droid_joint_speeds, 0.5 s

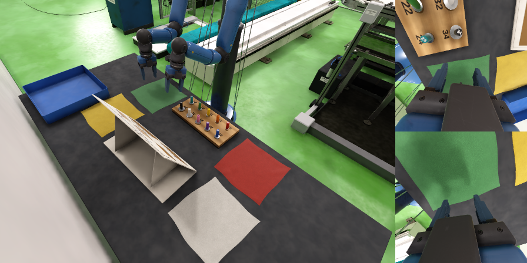R joints -26 22 89 2 -107 -54, 524 10 74, 5 5 -100, 99 -16 4, 59. L joints 1 7 115 -2 -109 73, 501 232 106, 22 3 -97, 94 -27 21, 62. Torso joints 725. Base. Camera 977 996 786, -43 -50 -75, -78 62 3

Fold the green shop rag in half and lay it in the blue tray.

[-0.02, 0.06, -0.23, -0.03, 0.05, -0.29, 0.37, -0.15, 0.19, -0.53, 0.03, 0.02, 0.63, 0.37, 0.000, 0.000, 0.000, 0.000]
